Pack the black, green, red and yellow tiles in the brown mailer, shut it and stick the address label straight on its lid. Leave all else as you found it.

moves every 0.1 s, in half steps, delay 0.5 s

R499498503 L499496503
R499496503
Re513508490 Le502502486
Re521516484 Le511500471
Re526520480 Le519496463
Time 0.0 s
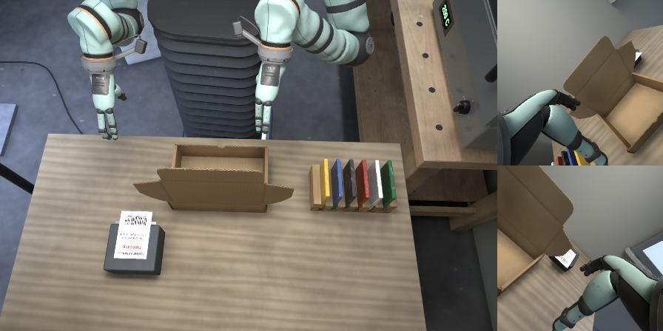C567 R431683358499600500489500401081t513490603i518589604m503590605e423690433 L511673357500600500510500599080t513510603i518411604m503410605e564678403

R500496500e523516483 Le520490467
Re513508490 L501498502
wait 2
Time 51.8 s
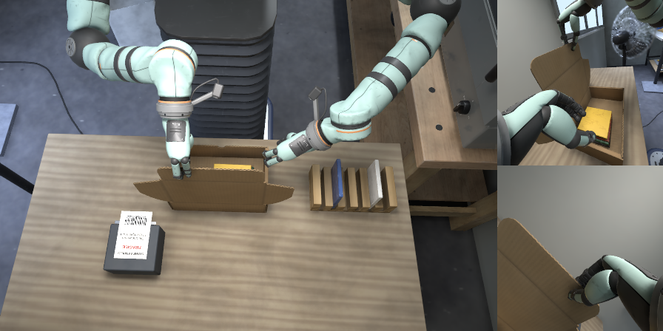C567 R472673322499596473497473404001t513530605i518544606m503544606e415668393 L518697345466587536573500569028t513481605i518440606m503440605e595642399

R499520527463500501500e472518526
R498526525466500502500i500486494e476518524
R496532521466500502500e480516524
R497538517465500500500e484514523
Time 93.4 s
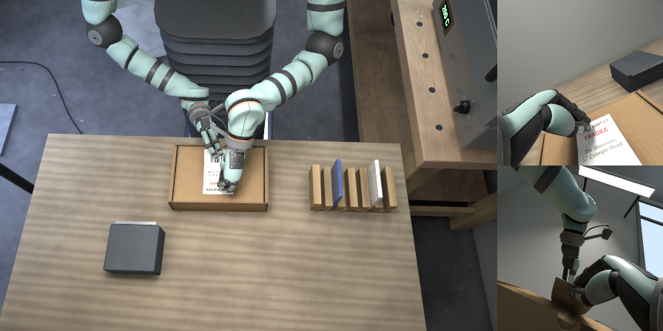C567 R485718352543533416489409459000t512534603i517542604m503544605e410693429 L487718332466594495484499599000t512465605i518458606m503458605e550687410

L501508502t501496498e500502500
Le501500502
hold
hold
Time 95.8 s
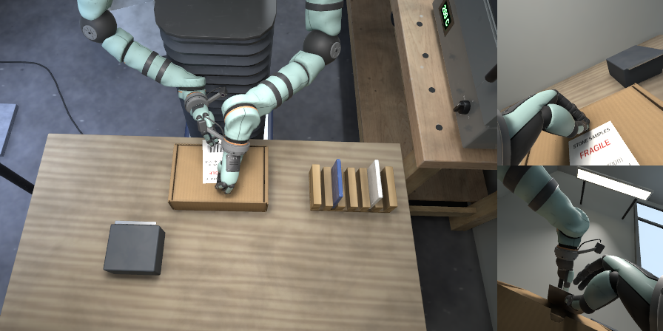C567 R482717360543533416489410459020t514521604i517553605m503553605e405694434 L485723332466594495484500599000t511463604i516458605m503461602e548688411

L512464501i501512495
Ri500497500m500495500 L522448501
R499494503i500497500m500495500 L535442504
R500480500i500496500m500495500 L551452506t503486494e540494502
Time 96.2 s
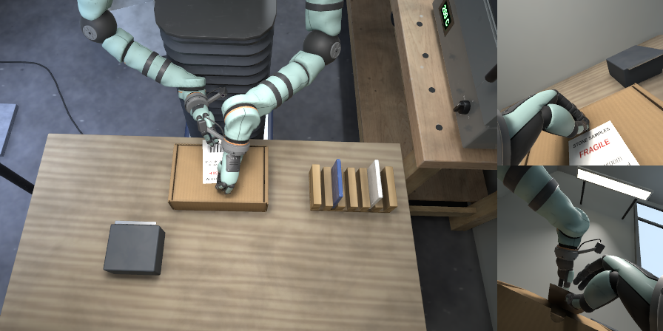C567 R482717360543533416489409459018t514523604i517553605m503553605e405694434 L485723332466594495484500599000t511463604i516457605m503461602e548688411

R502464495m500495500 L566468506t502491497i497506498m500501500
R503454492i500496500 L571476503
R504448489i500496500 L570480504t501497499i498503498m500500501
R503450483i500496501 L554484504t501498500i499503499m500499501
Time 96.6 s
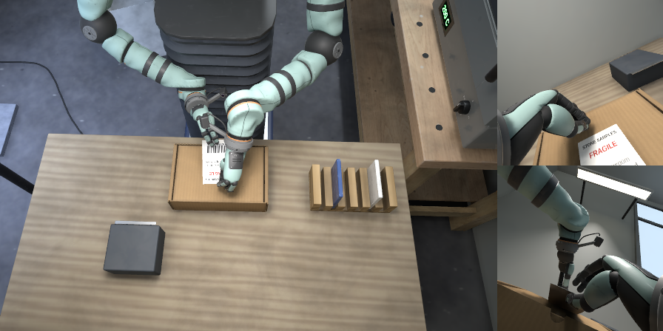C567 R482717360543533416489410459014t513523604i517550605m503548605e405694434 L488717332466594495484500599000t512462603i519459605m503460604e550688411

R505460476t500503500i500499500m501499500 L537488503t501499499i500503499
R506480469t500508498i500498498m501497498 L519494503t501498499i500503499
R506498464t501513497i500495497m501496498 L505496502t501499499i500503499
R507506466t501515495i500493496m500495497 Lt501497499
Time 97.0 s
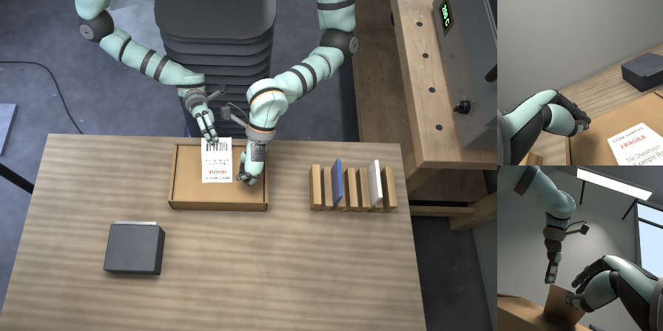C567 R482711359543533416489410459009t513523604i517546605m503543606e403693434 L501709333466594494484500599000t512462604i518458606m503459604e560687413

R506506473
R501504487t501511496i499493497m500495498 Lm501500500
hold
Rm501495498 L499496503
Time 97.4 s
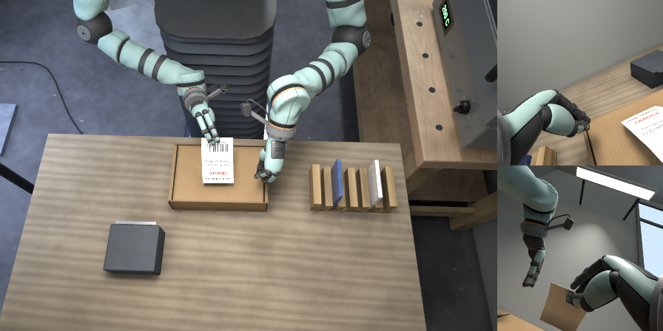C567 R484703353543533416489409459004t513526604i517543605m504541605e403692431 L510707334466594495484500599000t512464604i518457606m503458605e566686415

Rm501495498 Lt500497499
R501498502501500502500i500493497e497496493 L496498502
R501498502500498511500 L484502498
R500500504500494520500t500511496 L468506497500502500500
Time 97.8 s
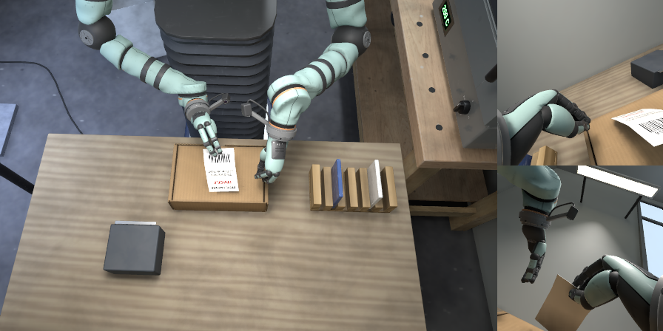C567 R485705347543533416489409459000t513531603i518541603m503539604e406692426 L510707333466594495484500599000t512464604i518457606m503458605e566686415

R499500507500494524500 L455508498
R497504508500494529500 L451510498
R498512510501496522500 L448510497
R500522511500498511500 L448510497
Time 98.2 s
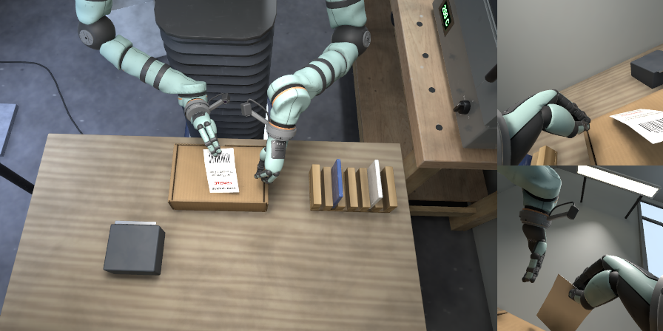C567 R485705347542533416489409459000t514531603i517541603m505538605e406691426 L510707334466594495484500599000t512464604i518457606m504458605e566686415

R501528513 L455512498
R501530513 L461516500
R501528513 L468520501e482498493
R499526513m499494497 L474522505t500498498i500502499
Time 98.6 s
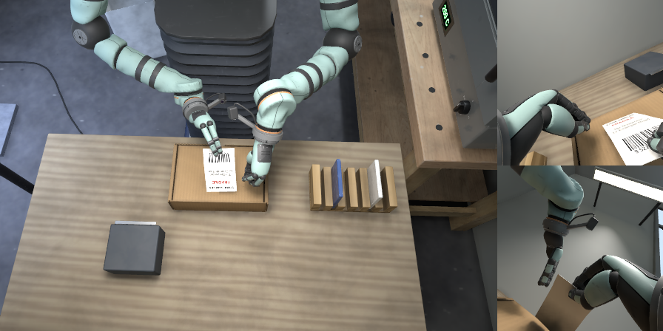C567 R485706348539541417508409459000t514531603i517540604m505538605e402690425 L501709332466594495485500599000t512464604i518457606m504458605e560687413

R500522511 L478522505
R500518509 L483522506
R501508506 L489520505
L494516505
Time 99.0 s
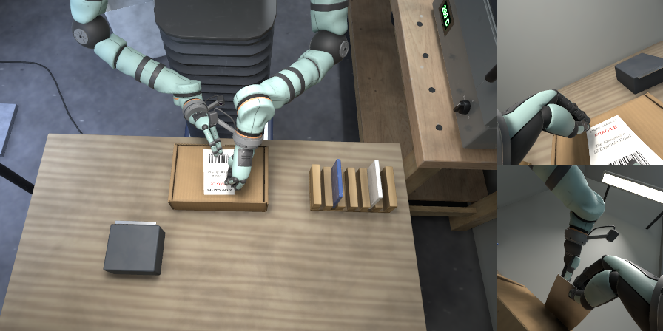C567 R485713350538543418512410459000t514531603i517540604m505538605e403691427 L491713331466594495485500599000t512464604i518457606m504458605e552687411

L497516503t500497500
L501514502
L503514501
L502514504t500497499
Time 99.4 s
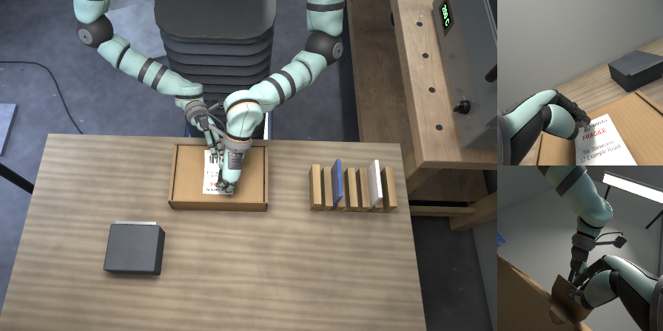C567 R485718352538543418512410459000t513531603i517541604m503537604e404692428 L486719332466594495485500599000t512464603i519457605m504458605e549687410

R501498502 L502512504
hold
Lm499499502
hold
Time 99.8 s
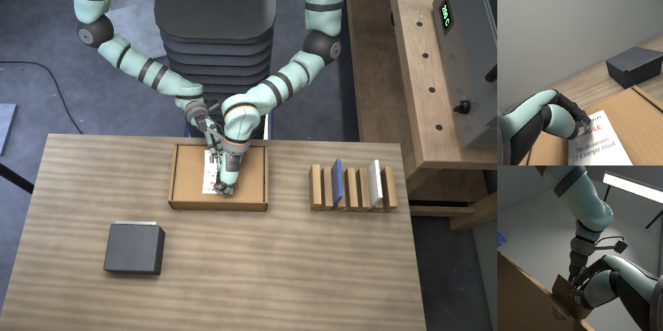C567 R485719353538543418512410459000t513531603i517540604m503537604e404692428 L485722332466594495485500599000t512464604i519457605m504459604e548688411

Rt500509497i500495498 Lt500498499
R500496500t500503499i500498499m501499499 Lm500498502
R500494500t500499500i500501500m500501500
R502492499t500499500m500502500
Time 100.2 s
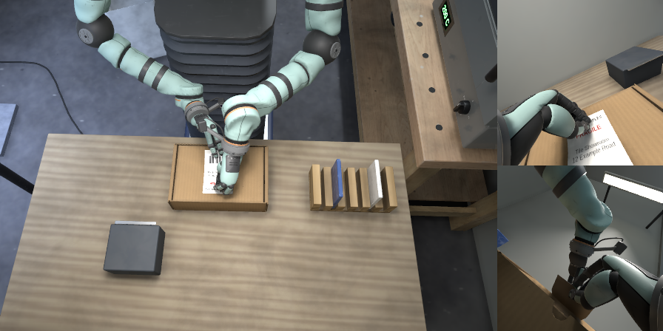C567 R485719353538543418512410459000t513531603i517540604m502537605e404692428 L485723332466594494485500599000t512464604i519457605m504460603e548688411

R502492499t500498500i500502500m499502500
R502492499t500497500i500503500m499503500
R502494499t500493500i500507500m499507500 Li499502499
R501496506t500491501i500509501m499512500
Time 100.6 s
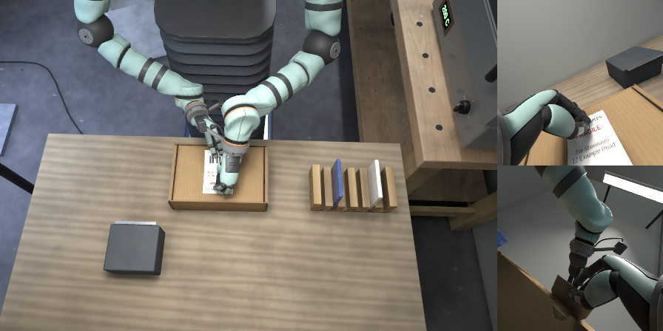C567 R485719353538543418512410459000t513531603i518540604m503537605e404692428 L485723332466594495485500599000t512464604i519457605m504460603e548688411

R501498513t500491501i500508501m501512500
R501498517t499493501i500506501m501508501
R499498522i500503501m502504501
R497498523 L502510505500500500500t501494498i500504499m499498502
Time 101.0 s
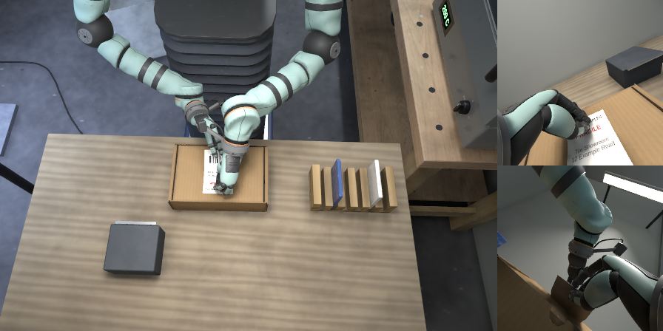C567 R485718352538543418512410459000t513528603i517543604m502540604e404692428 L485723332466594495485500599000t512464603i519457605m504460602e548688411

R495496524t501500500 Lt501488495i499508497m500499501
Rt502501500 Lt502483494i499511496m500500501
R498498505t501504500 L503508501
Rt500506500
